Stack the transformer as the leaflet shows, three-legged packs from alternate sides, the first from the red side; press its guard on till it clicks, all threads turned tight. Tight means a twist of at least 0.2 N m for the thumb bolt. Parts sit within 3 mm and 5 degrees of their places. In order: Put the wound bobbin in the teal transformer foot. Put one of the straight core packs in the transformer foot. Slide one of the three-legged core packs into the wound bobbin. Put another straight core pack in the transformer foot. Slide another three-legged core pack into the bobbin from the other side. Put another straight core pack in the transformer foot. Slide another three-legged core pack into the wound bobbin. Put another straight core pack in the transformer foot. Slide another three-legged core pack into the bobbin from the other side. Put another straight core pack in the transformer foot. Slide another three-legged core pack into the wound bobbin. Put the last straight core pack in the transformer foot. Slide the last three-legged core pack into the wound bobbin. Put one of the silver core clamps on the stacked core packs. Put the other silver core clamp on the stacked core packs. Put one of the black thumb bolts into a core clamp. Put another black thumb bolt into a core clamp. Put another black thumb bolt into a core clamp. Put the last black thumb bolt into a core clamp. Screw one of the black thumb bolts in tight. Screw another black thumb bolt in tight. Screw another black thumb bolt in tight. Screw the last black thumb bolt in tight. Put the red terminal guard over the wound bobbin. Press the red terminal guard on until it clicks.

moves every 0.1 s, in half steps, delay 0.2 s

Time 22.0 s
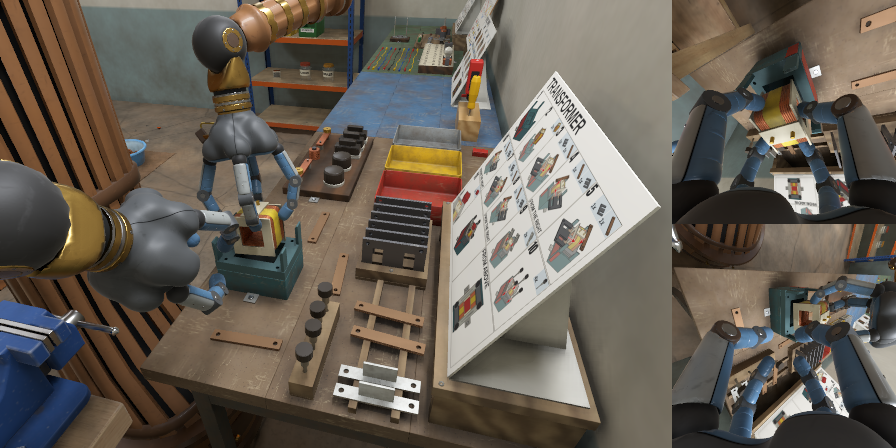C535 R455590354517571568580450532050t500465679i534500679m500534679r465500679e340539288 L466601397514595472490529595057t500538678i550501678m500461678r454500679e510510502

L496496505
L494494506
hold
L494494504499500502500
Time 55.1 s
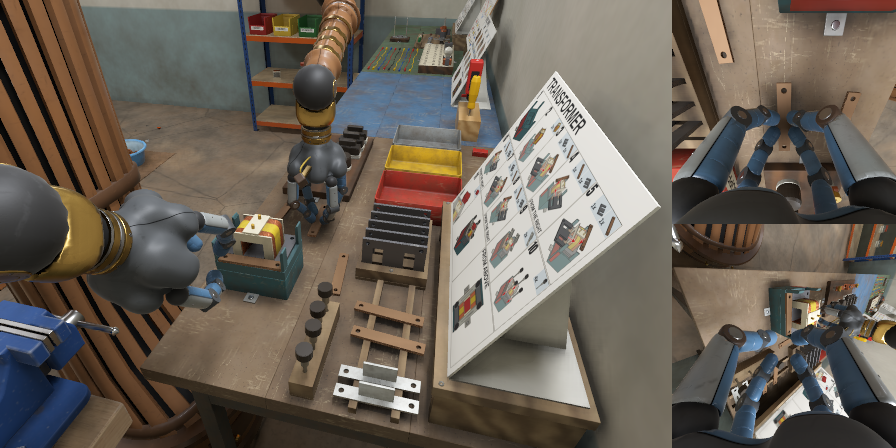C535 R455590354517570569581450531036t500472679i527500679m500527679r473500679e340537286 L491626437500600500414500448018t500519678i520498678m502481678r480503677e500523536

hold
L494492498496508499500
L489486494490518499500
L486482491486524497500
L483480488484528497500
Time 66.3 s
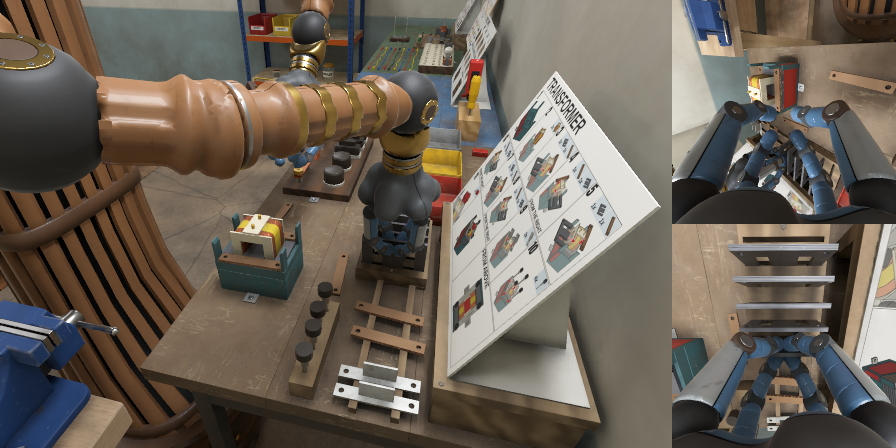C535 R528613394504598517551512415008t500486677i512499677m498514677r486502678e443526319 L476590437483571431444550565035t500527679i528500678m500473679r473500679e494465556

R455420482521500495500e447494439
R445418477525498494500i487504492r515495491e428508433
R442416473527498495500e422512437
R438422476530500493500e419516442
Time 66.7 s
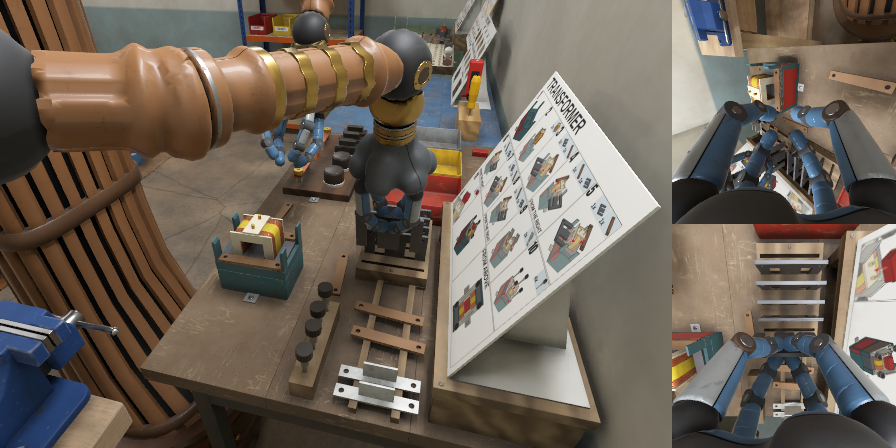C535 R522596392507596527552520417008t500487677i512498677m498514677r486502678e432522306 L476590437483571431444550565035t500527679i528500678m500473679r473500679e494465556

R435430475530500493500e408526447
R425442472530500493500i487505492m504485492r515494491e398536454
R416458469532500494500e384548462
R407476468532498494500e374562473
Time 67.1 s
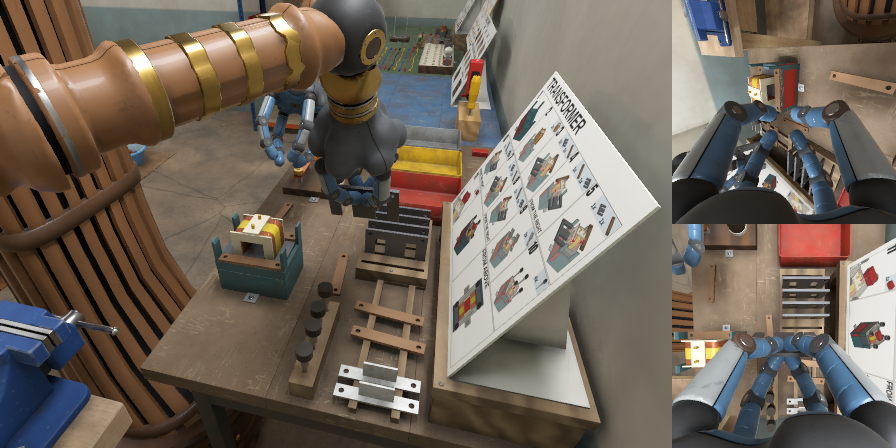C535 R508579387513588547554533423008t500487677i512499677m498514677r486502678e411527293 L476590436483571431444550566035t500527679i528500678m500473679r473500679e494464556

R402494466529498495500e367568486
R402510466529500495500e362572501
R406522467529500495500t499510495i487506492r515493491e361576517
R411536469529498495500e367576534
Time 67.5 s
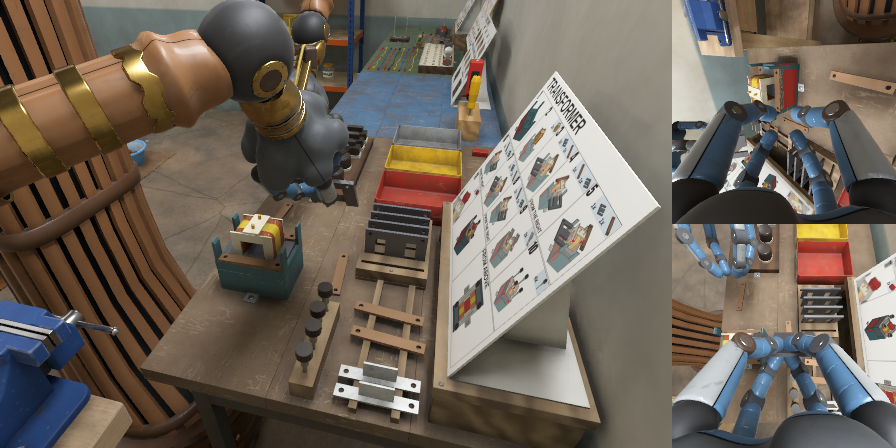C535 R491575381516576562556545430008t500486677i512499677m498513678r486501678e388537288 L476590436483571431444550566035t500527679i528500678m500473679r473500679e494464556

R414548472530498493500e375572548
R420556474527498495500
R426560476525498496500t499510494i487507492m505485491r516492491
R442554484520498496500
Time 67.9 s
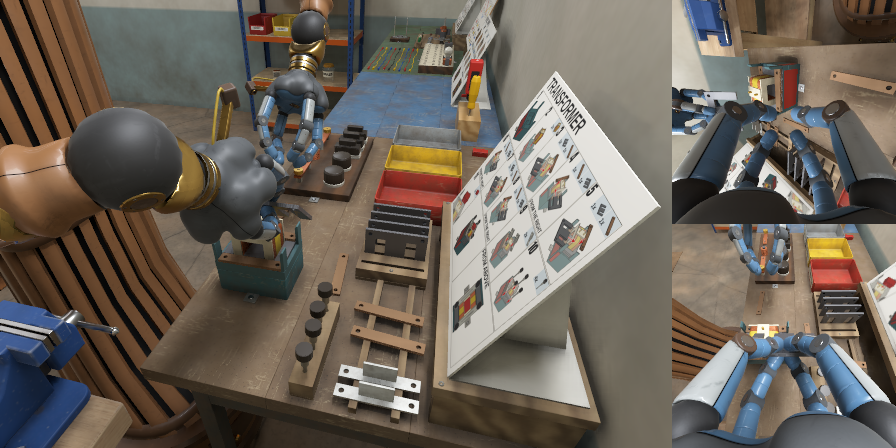C535 R471582375520560577558556441007t500487678i513499678m498514678r486501678e356553295 L476590436483571431444550566035t500527679i528500678m500473679r473500679e494464556

R469544491511498498500
R488528498504498501500
R496512501t499510494m506485491r516491490
hold
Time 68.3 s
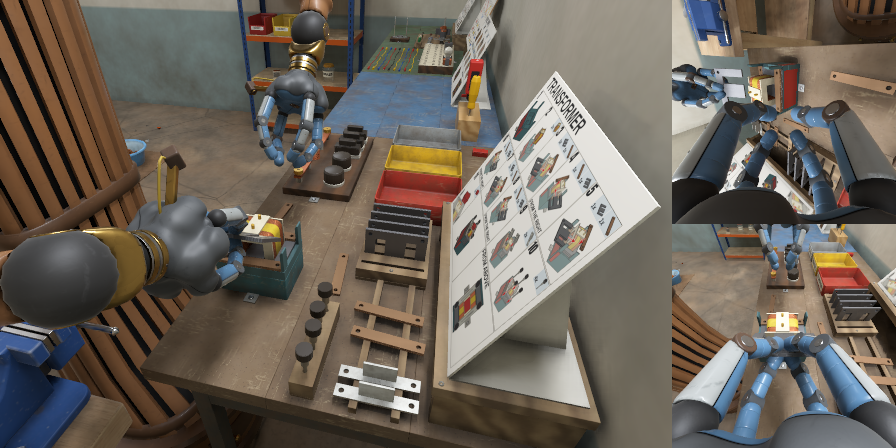C535 R459593371522547585561562450007t500487678i513499678m498514678r486501678e340563305 L475590436483571431444550566035t500527679i528500678m500473679r473500679e494464556

hold
hold
hold
hold
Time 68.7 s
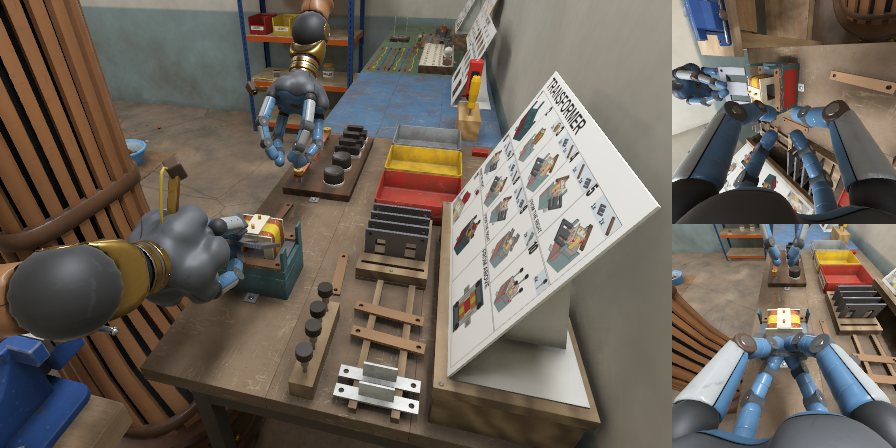C535 R459595371521547585560562450007t500487678i513499678m498514678r486501678e340563306 L476590436483571431444550566035t500527679i528500678m500473679r473500679e494464556

Rt499510494i487508492m507485491r516490490
Rt499510494
Rt499510494
R497498501503500499500t499510494
R499498504t499510494
Rt499510494i487509492
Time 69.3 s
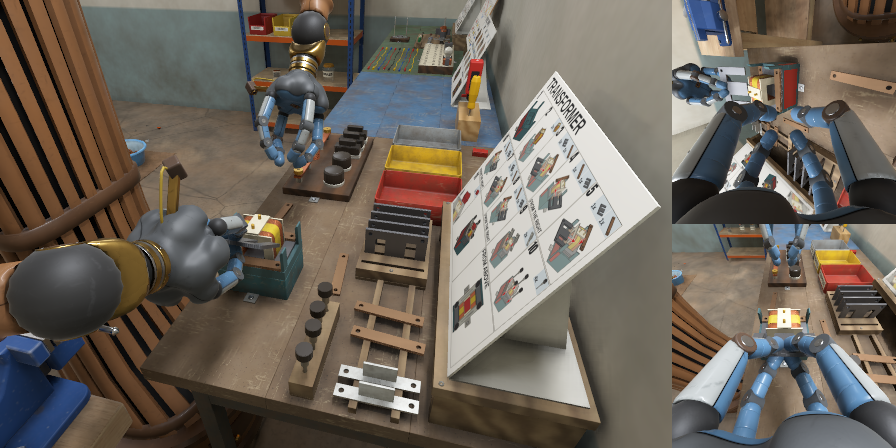C535 R459595371521547585560562450007t500487678i513499678m499514678r486501678e340563306 L476590436483571431444550566035t500527679i528500678m500473679r473500679e494464556

Rt499510494
R497496501t499510494
Rt498510494m508485491
R497500501t498509494i488509492m508486491r515490490
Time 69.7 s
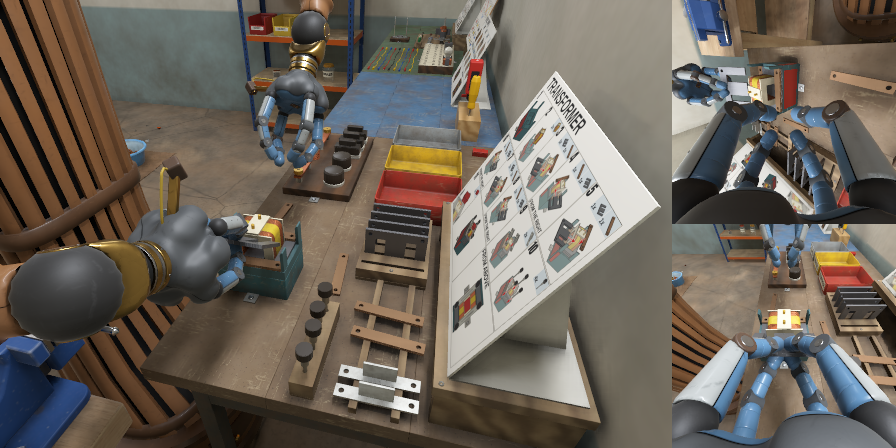C535 R459595371521547586561563451008t500487678i513500678m499514678r486501678e340564306 L476590436483571431444550566035t500527679i528500678m500473679r473500679e494464556

R498512499t498508495i489508493m508487492r513491492
R496526499500500500500t498508496i490508494m508488493r512491493
R496536501t498507496m508489493
R497542501t498507496i491507495m508489494r511492494
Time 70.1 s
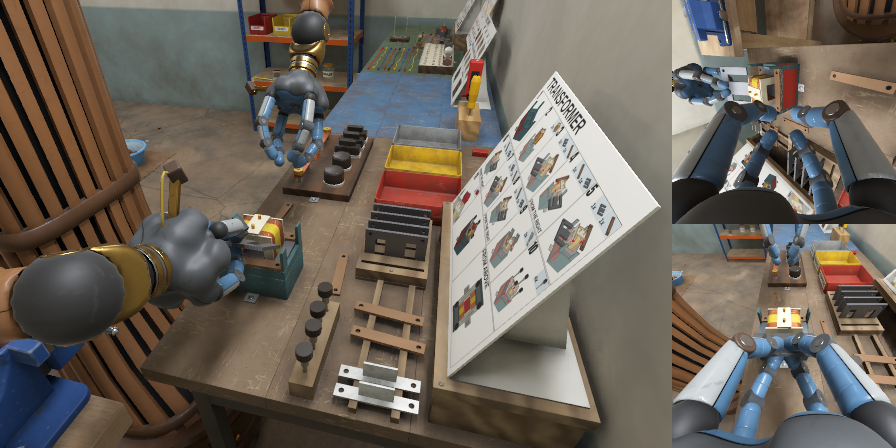C535 R459597371521547586561563451008t500486677i513499678m499514678r486501678e340564306 L476590436483571431444550566035t500527679i528500678m500473679r473500679e494464556

R499544497t498507496m508490494
R497542497t498507496r510492494
R496538492t498507496
R496536492t498506496
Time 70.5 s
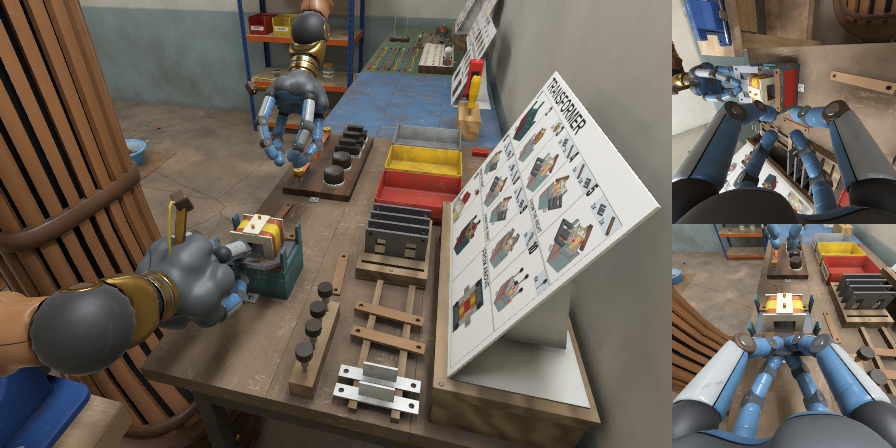C535 R459608370521546586561563451008t500486678i513500678m499514678r486501678e340567310 L476590436483571431444550566035t500527679i528500678m500473679r473500679e494464556

R496532492t498506497i492507495e506502500
R497526497t498505498
R499516504t498505497
R500508511t498505498
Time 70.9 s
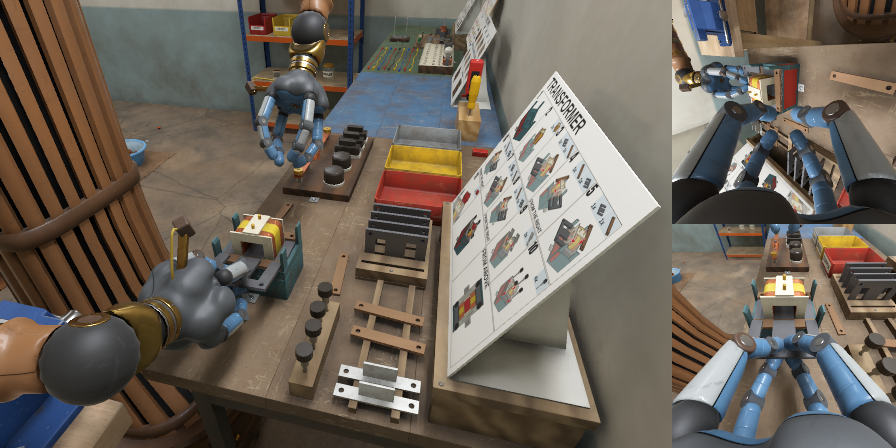C535 R459614369522546586561563452009t500487677i514498678m499516679r485502679e340568311 L476590436483571431444550566035t500527679i528500678m500473679r473500679e494464556

R504504520t498505497r513491492
R505502527t498505497
R506502532t498505497
R506502536t498504498m508487492
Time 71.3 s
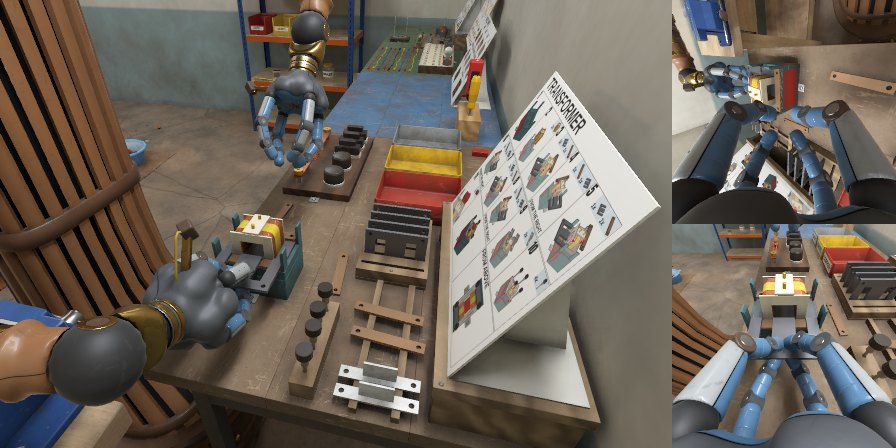C535 R459615371522545587561563452010t500487677i514498677m498516679r484502679e340570312 L476590436483571431444550566035t500527679i528500678m500473679r473500679e494464555

R506502536t498504498
R506502532t498504498
R502502520t498504498
Rt498504498
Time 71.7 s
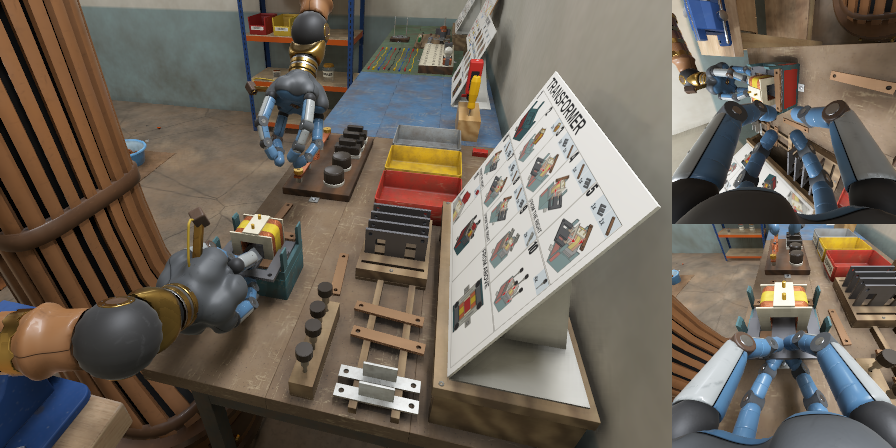C535 R461615378522545587561563452010t500487677i514498677m498516679r484502679e342571313 L476590436483571431444550566035t500527679i528500678m500473679r473500679e494464555

Rt500505498i490502495m502488493r513498493
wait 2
Rt500503499i495501498m502494497r506498497
Rt500499500i501500500m501500500r500499500
R497504503496500501500m501501500r499499500
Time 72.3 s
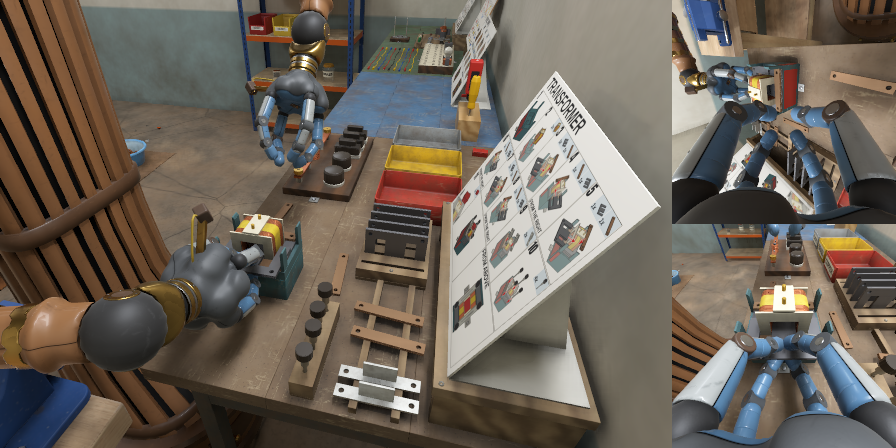C535 R461615379522545586561563452010t500487677i514498677m497516679r484503679e342572314 L476590436483571431444550566035t500527679i528500678m500473679r473500679e494464555

Rt500498500i502500500m501502500r498499500
Rt500498500i503501500m501502500r498499500
Rt500497500i504501500m500503500r497499500
Rt500497500
R499500502i503501500
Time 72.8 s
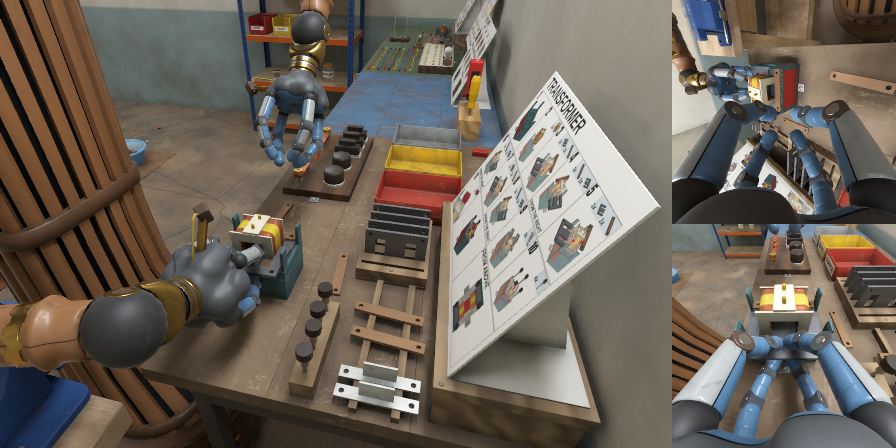C535 R461616379522546586561563451014t500485677i515497677m497518679r482503680e342571314 L476590436483571431444550566035t500527679i528500678m500473679r473500679e494464555

R498498495m500501500
R493496483i501500500
R490488473i499500501
R490480469r499500499
